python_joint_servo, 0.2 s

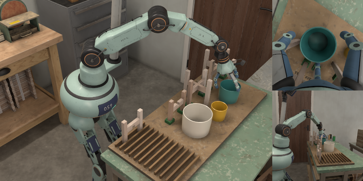R joints -42 48 67 -16 38 143, 536 473 121, 33 18 -93, 2 -98 -19, 130, tips 0 -73 147, 64 37 147, -63 37 146. Torso joints 282. Base. Camera 1064 -888 1118, -53 59 -61, 75 66 -1
arm.servo_j([-0.741, 0.841, 1.174, -0.276, 0.668, 2.489])
arm.gripper.move(0.130)
arm.move_thumb(0.000, -0.073, 0.147)
arm.move_index(0.064, 0.037, 0.147)
arm.move_middle(-0.063, 0.037, 0.146)
torso.move(0.282)
base.move(0.000, 0.000, 0.000)

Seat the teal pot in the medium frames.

arm.servo_j([-0.738, 0.871, 1.183, -0.288, 0.628, 2.503])
arm.gripper.move(0.122)
arm.move_thumb(0.000, -0.068, 0.147)
arm.move_index(0.061, 0.035, 0.147)
arm.move_middle(-0.060, 0.035, 0.146)
